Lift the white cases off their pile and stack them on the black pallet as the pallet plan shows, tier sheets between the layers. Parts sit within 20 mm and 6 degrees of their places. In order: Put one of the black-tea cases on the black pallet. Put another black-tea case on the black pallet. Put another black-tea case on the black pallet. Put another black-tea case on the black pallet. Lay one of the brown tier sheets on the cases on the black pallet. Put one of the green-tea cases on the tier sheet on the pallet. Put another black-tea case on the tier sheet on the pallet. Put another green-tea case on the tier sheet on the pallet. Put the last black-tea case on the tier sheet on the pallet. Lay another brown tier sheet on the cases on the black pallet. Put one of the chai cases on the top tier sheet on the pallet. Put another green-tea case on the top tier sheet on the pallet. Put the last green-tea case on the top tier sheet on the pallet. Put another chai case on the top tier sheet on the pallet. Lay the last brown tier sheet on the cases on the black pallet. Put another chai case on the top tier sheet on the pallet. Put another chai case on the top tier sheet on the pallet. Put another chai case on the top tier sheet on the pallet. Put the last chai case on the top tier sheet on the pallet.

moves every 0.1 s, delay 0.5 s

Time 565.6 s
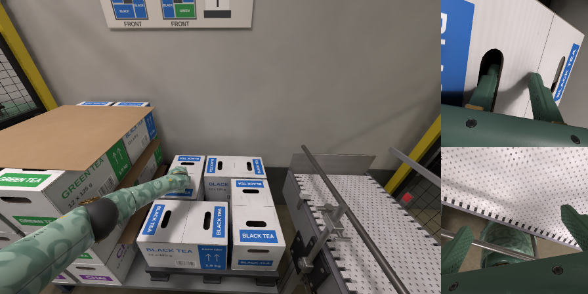C533 R617566217500600500554500416110e594497149 L453651401484570569503430571038e433585303 E517533

L515468475499501500500
L525471473501501500500
L533475472502502499500
L538477472503503498500e496500499
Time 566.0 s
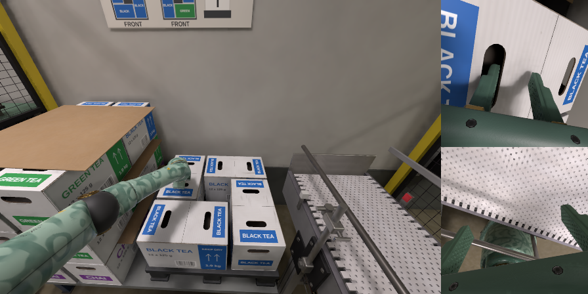C533 R617566217500600500554500416110e594497149 L454648397482582555503445583038e433582305 E517533

L540478471504504497500
L540478469505505497500
L539478467507506496500
L538478466508507495500
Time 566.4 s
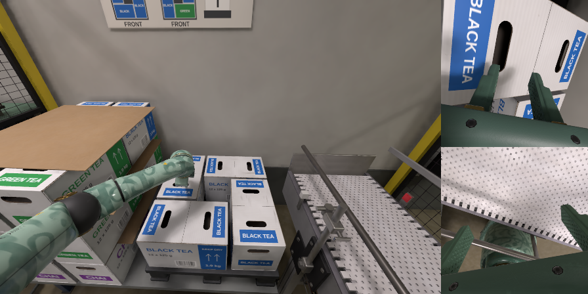C533 R617566217500600500554500416110e594497150 L462635386484582555504445584038e423581303 E517533

L537478466508508495500
L536477465508508495500
L536477464509509495500
L535476464510509495500
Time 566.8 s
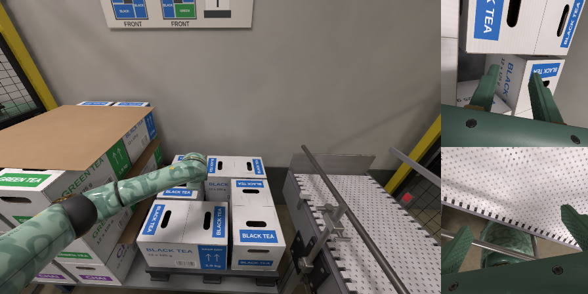C533 R617566217500600500554500416110e594497149 L479625374491578561507439579038e422581302 E517533

L535475464510509495500e510506499
L534475465510509494500e512505499
L534474465511510494500e514506499
L534473464511510494506e517507499
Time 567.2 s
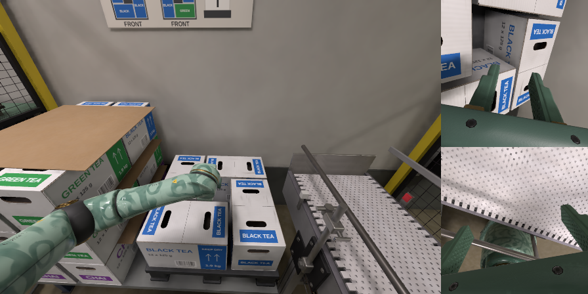C533 R617566217500600500554500416110e594497149 L494615360504570571511429570038e423585301 E517533

L533472465511510494500e519506499
L532471466511510494512e519504500
L531469468512511493500e518501502
L528470471512510494500e516498503
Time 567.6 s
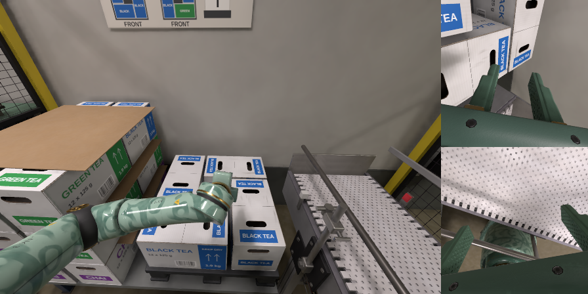C533 R617566217500600500553500416110e594497149 L509604345520558579514418556038e427587300 E517533

L520476479509508495500
L513482487506506496500
L506491494503504498500
L502497498
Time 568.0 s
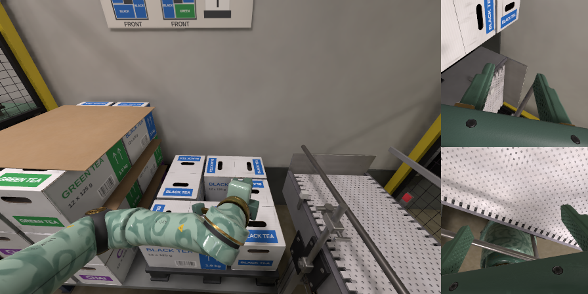C533 R617566217500600500554500416110e594497149 L523592330536542583513409540050e435590299 E517533

hold
hold
hold
B500500506
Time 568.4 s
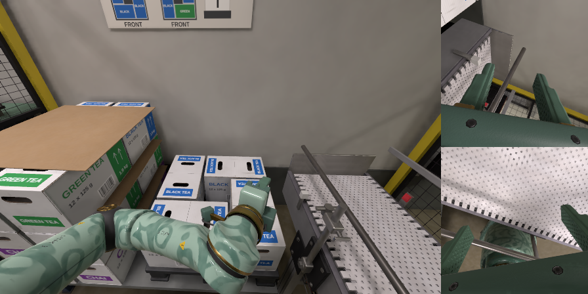C533 R617566217500600500553500416110e594497150 L531583322548529583510404527050e440589301 E517533

B500502516
B500504527
B501505538
B501506549
B501507558
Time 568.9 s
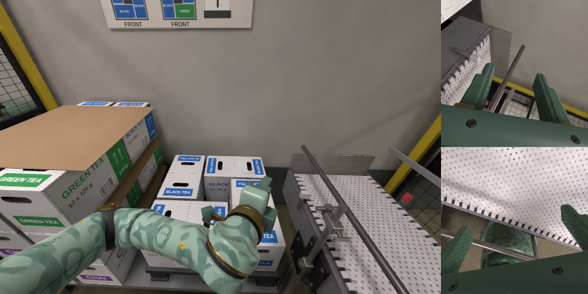C533 R617566217500600500554500416110e594497149 L531583322548529583511404527050e440589301 E517533

B501509566
B501510572
B501510576
B501510579
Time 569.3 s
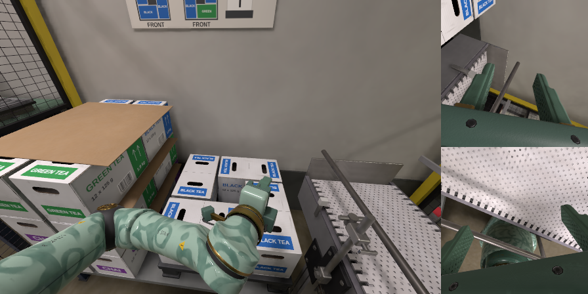C533 R617566217500600500554500416110e593497147 L531583322548529583511404527050e442589302 E517533

B501511580
B501511579
B501510576
B501509571
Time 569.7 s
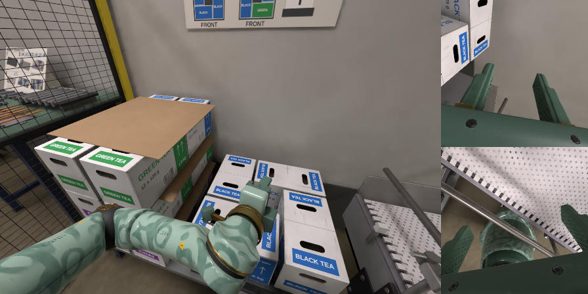C533 R617566217500600500554500416110e593497146 L531583322548529583511404527050e444589302 E517533

B501508565
B501508558
B501507549
B501505538
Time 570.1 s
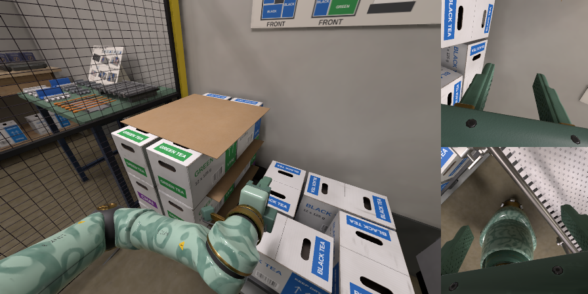C533 R618566217500600500554500416110e594497146 L532583322548529583511404527050e444588302 E517533

B501503526
B501502515
hold
hold
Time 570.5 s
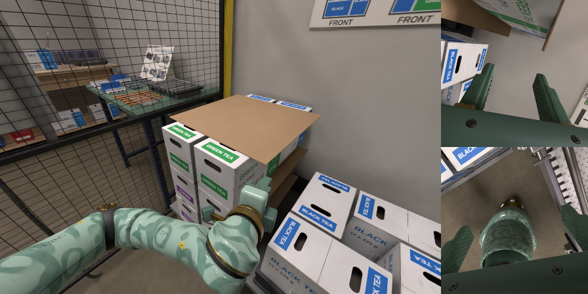C533 R617566217500600500554500416110e594497147 L531583322549529583511404527050e443588302 E517533

hold
L502493498502502499500
L505485497505504497500
L508475497508507495500
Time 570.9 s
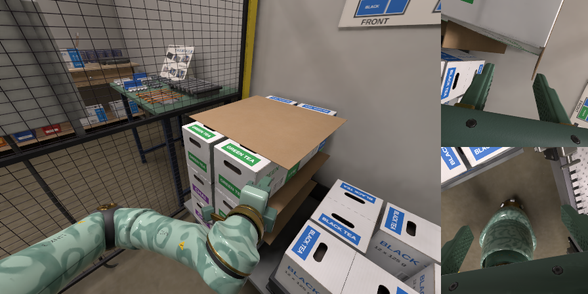C533 R617566217500600500554500416110e594497149 L531583322549529583511404527050e440588301 E517533

L509468498510510494500
L507464501512511494500e485472515
L505466505512511494500e482470513
L505474508510509495500e484476509
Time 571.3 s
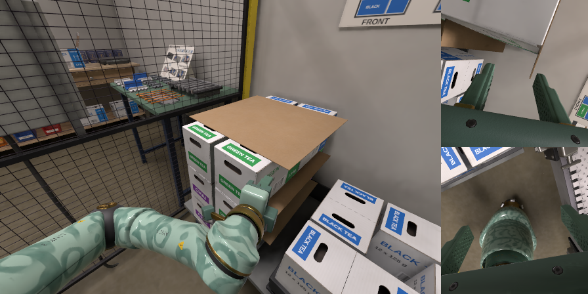C533 R617566217500600500554500416110e594497149 L532581322550527582510404525050e440588301 E517533

L504484508507506496500
L502492505
hold
L500499500500501500500
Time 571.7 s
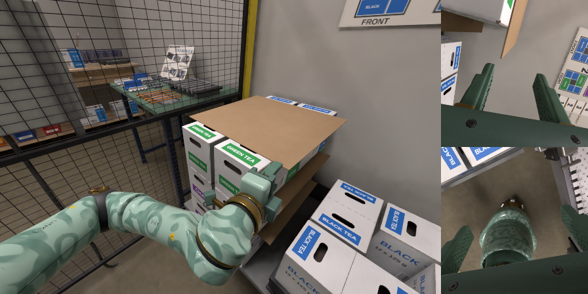C533 R617566217500600500554500416110e594497149 L536568322563509577504400509050e437580306 E517533

hold
hold
hold
hold
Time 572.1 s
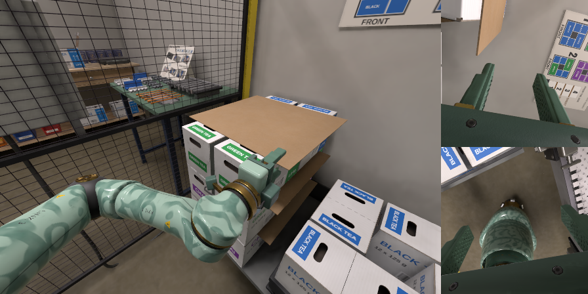C533 R617566217500600500554500416110e594497149 L537562325568500573500400501050e432573308 E517533

L502508503
L504517507
L506523510
L509524512500501500500
L513522514e506503500
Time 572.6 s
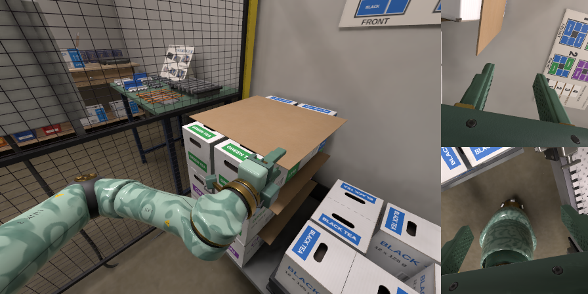C533 R617566217500600500554500416110e594497149 L537562325569500572500400501050e431573309 E517533

L515517515e510501501
L515511516e512499502
L515506516e512498502
L514503515e512497502
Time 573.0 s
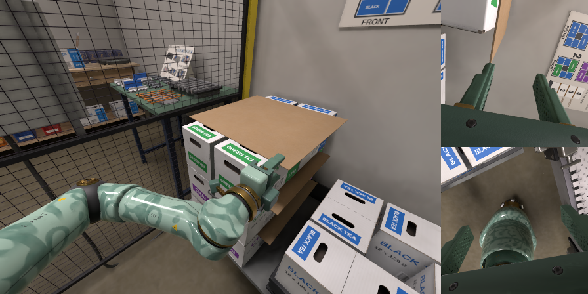C533 R617566217500600500554500416110e594497149 L539570328569500572500400501050e431575307 E517533

L513501513e512496502
L511500511e510496502
L509499509e508497502
L504499505e504498501
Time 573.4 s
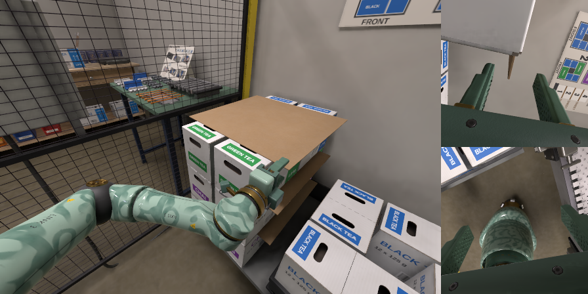C533 R617566217500600500554500416110e594497149 L546576335569500572500400500050e435576308 E517533

hold
hold
L500500499500500500460
L500500499500500500460
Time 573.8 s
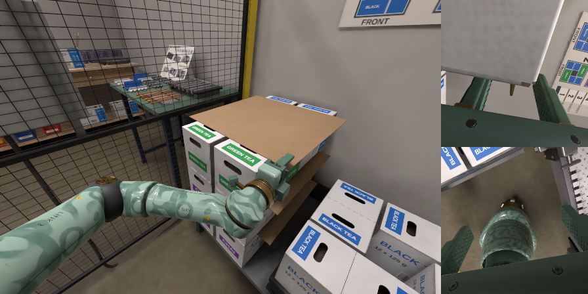C533 R617566217500600500554500416110e594497149 L551577341569500572500400500050e440575308 E517533

L500499499500500500468
hold
hold
hold
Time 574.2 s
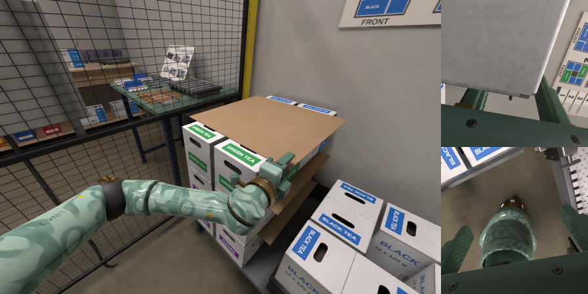C533 R617566217500600500553500416110e594497150 L552577342569500572500400500047e441574309 E517533

hold
hold
L499499500
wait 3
L499492499
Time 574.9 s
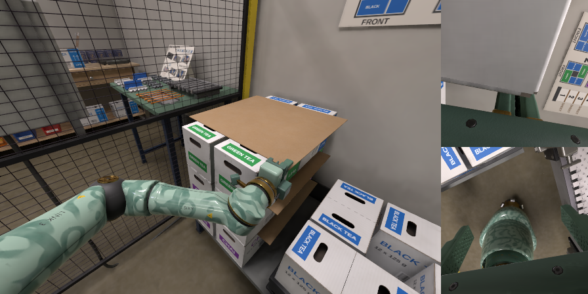C533 R617566217500600500554500416110e594497149 L552577342569501572500400501003e441574309 E517533

L498485499
L496478497
L494474495
L491472491503500499500e495488504
L490472486503498499500
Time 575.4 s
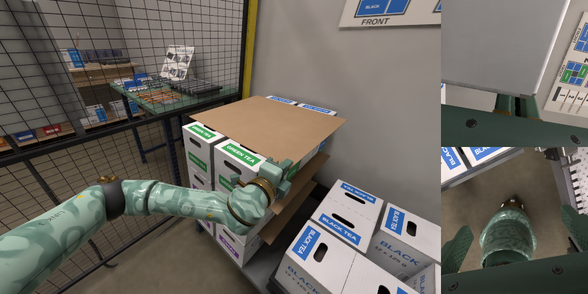C533 R617566217500600500554500416110e594497149 L552577342570501572500400501003e441574309 E517533

L494475477502492500500
L498479469502487500500
L500483466502485499500
L500485467502484499500e548525481
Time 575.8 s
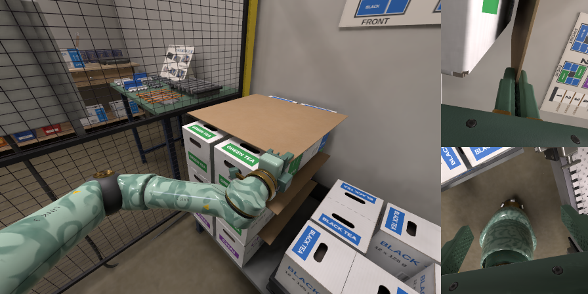C533 R617566217500600500554500416110e594497149 L551570341569502572500400502003e440571310 E517533

L498487470501484499500e548523477
L497488474501485500500
L497491480501489500500
L498493487502492500500
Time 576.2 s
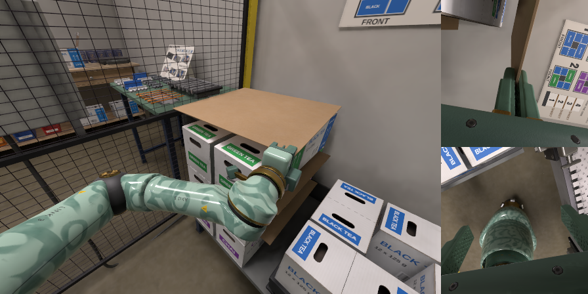C533 R617566217500600500554500416110e594497149 L547559332559502580501400501003e447573309 E517533

L498496493
hold
hold
hold
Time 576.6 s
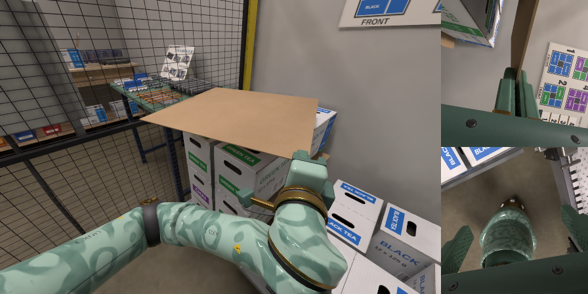C533 R617566217500600500554500416110e594497150 L546554320537502593500400502003e468584299 E517533

hold
B500500496
L500499500502500501500 B500499488
B500498478
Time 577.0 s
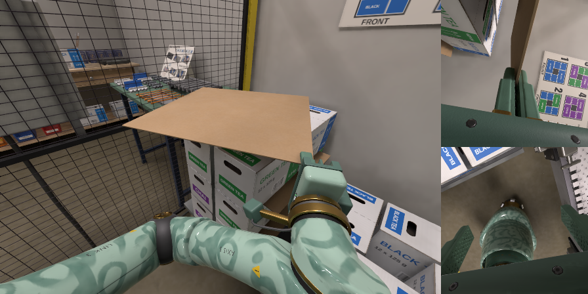C533 R617566217500600500554500416110e594497149 L545552316530501595500400501003e473587294 E517533

B500497468
B500497459
B499496451
B499495444
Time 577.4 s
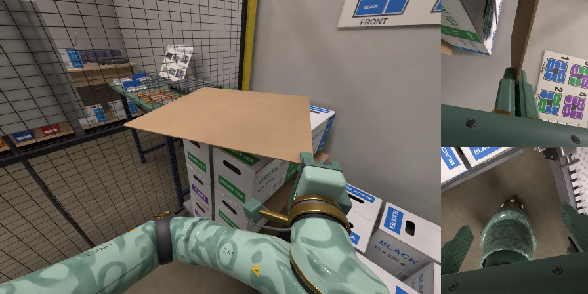C533 R617566217500600500554500416110e594497150 L546552316531501595500400501003e473587294 E517533

L500499498 B500494437
B500494430
B499494426
B499494422
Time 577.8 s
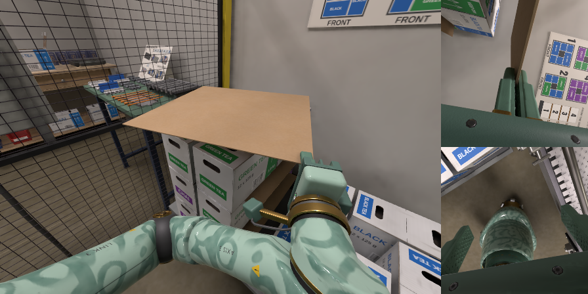C533 R617566217500600500554500416110e594497149 L546552316531500595500400500003e473587295 E517533

B499493419
B499493417
B499493417
B499493418
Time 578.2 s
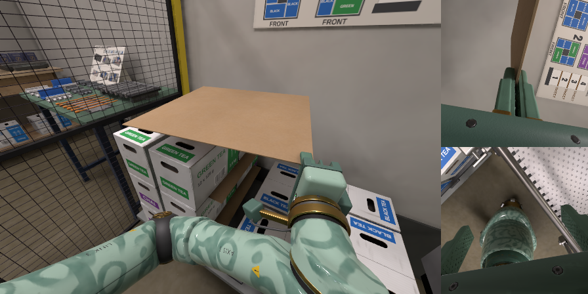C533 R617566217500600500554500416110e594497152 L546552316531501595500400501003e470587294 E517533

B499493420
B499493422
B500494426
B500495432
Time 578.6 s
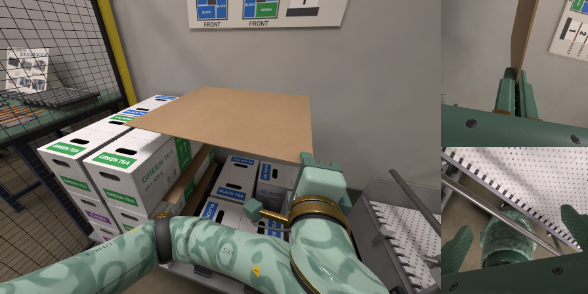C533 R617566217500600500554500416110e594497153 L546552316531500595500400500003e469587294 E517533

B499495438
B499495444
B500496451
B500496460
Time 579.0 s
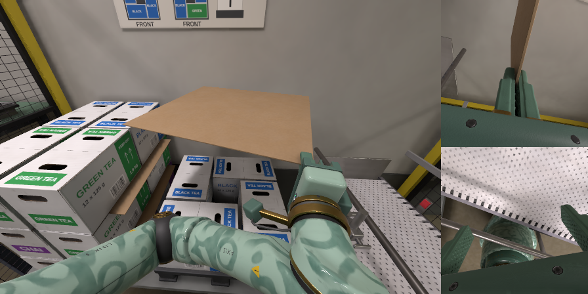C533 R617566217500600500554500416110e594497149 L546552316531500595500400500003e473587295 E517533

B500497469
B500498479
B500499488
hold
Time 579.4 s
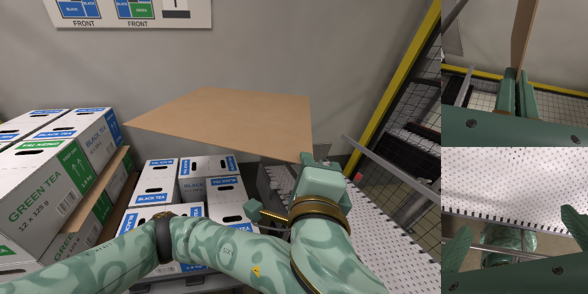C533 R617566217500600500554500416110e594497152 L546552316531500595500400500003e471587295 E517533

hold
hold
L496497499501496500500
L490495499501492500500
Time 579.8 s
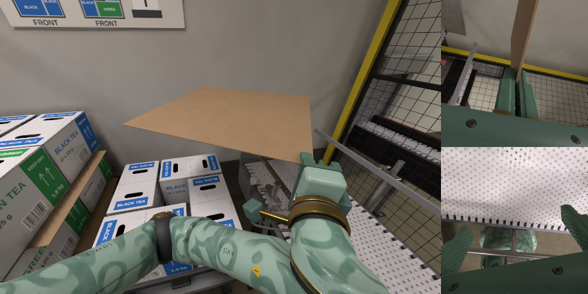C533 R617566217500600500554500416110e594497150 L546552316531500595500400500003e473587295 E517533

L479494504501488501500
L469496510502485501500
L462505516502484500500
L460517520501486500500e477514501
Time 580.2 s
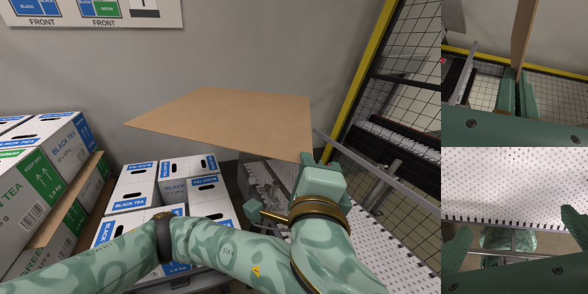C533 R617566217500600500554500416110e594497149 L546552316531500595500400500003e473587295 E517533

L464530520501489501500e469516502
L471540517502491501500e467517499
L479547513501494501500e468516496
L484549510501495501500e472514494
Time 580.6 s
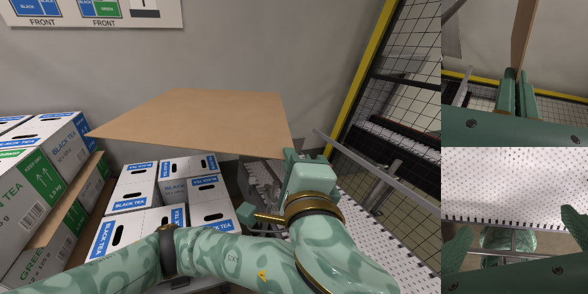C533 R617566217500600500554500416110e594497149 L535551319510500600500400500003e476591290 E517533

L487550509501495502500e476512493
L488551509501495502500e480511492
L489551509500496501500e484510491
L491551508500496501500e488510491
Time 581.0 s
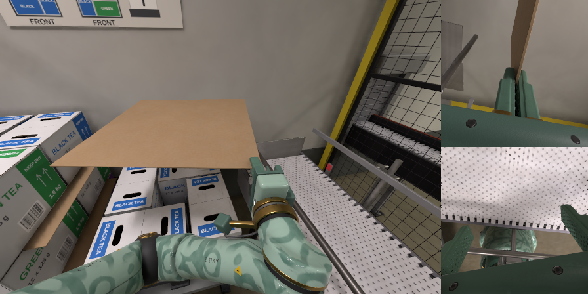C533 R617566216500600500554500416110e594497149 L522562326495500600499400500003e465598289 E517533

L492551508501496502500e493508490
L494551508501496502500e498507490
L496551509500496501500e505507490
L499551509500495501500e512506490
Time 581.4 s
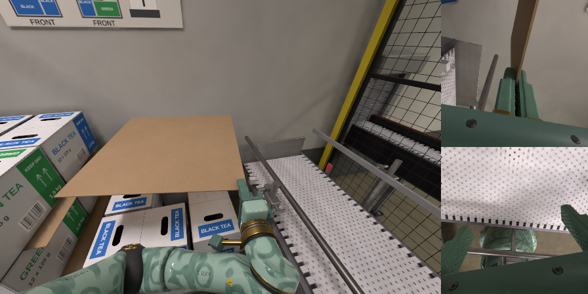C533 R617566217500600500554500416110e594497149 L516587331486500599499400500003e454604286 E517533

L501549508500495501500e517504490
L502543507500496501500
L502532505500497501500
L502521503500498501500
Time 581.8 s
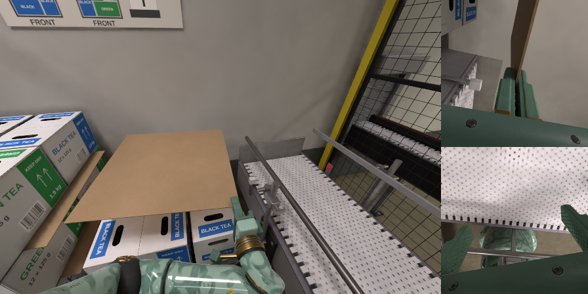C533 R618566217500600500553500416110e594497149 L512610335480499598500400499003e451608282 E517533

L502510501
hold
hold
L500498500500500502500
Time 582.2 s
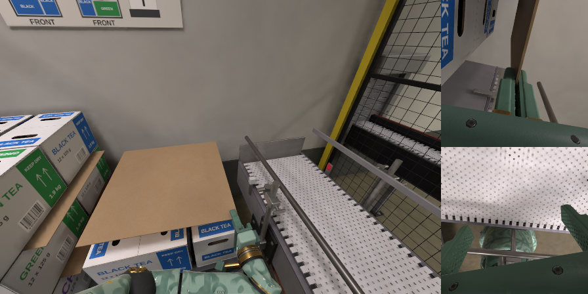C533 R617566217500600500554500416110e594497149 L513630339472499596499400499003e458610277 E517533

hold
hold
hold
hold
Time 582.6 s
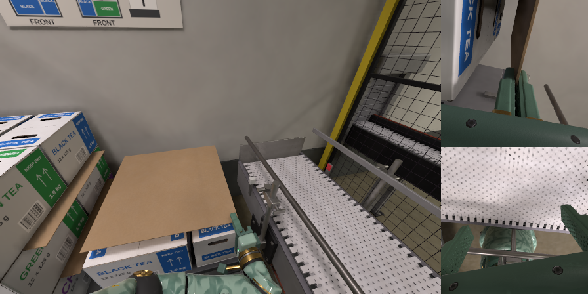C533 R617566217500600500554500416110e594497149 L513634339471500596499400500003e462610275 E517533

hold
L501499499
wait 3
L500506500501499501500
L500513499
L500517498500499500500
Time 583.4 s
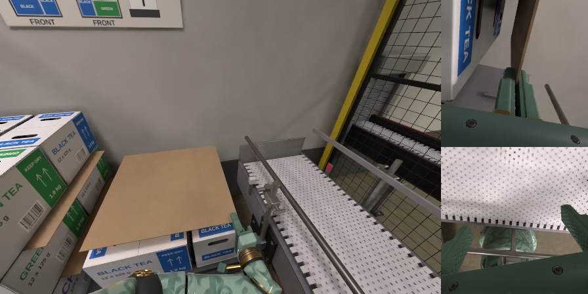C533 R617566217500600500554500416110e594497149 L513634339471500596500400500003e462609275 E517533

L499518499500499500500
L499516500
L500512499
L500506499500500501500
